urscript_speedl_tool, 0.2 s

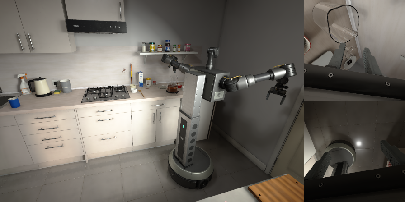R 1184 542 1287, 0 100 0, 43 0 -90, 110. L 371 464 2263, 22 70 68, 21 -71 67, 40. Base. Camera 1618, 0 40 92, 100 -1 0

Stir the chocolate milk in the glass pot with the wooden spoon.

speedl(in_tool([0.000, 0.000, 0.000, 0.00, 0.00, 0.00]), a=5) # right
rq_move(0) # right
speedl(in_tool([0.005, -0.001, -0.002, 0.00, 0.00, 0.00]), a=5) # left
rq_move(163) # left
set_base([-0.122, -0.005, 0.48])
